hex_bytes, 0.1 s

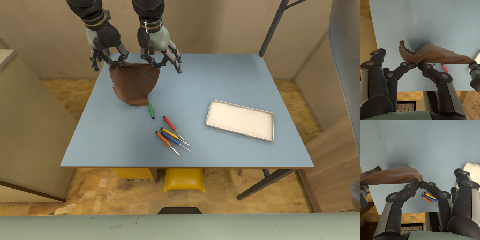R -78 355 487, -2 98 22, 100 3 -4, 0, tips 0 -9 146, 23 78 145, 0 5 146, -23 78 145. L -217 355 493, 5 98 19, 100 -4 -4, 0, tips 0 3 144, 23 -77 145, 0 -13 145, -23 -77 145. Base. Camera 577, 0 82 57, 100 0 0

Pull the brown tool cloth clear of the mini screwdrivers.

800800800800800800FFF800800800800800800800800800800800800800800800800800800FFF800800800800800800800800800800800800800800800
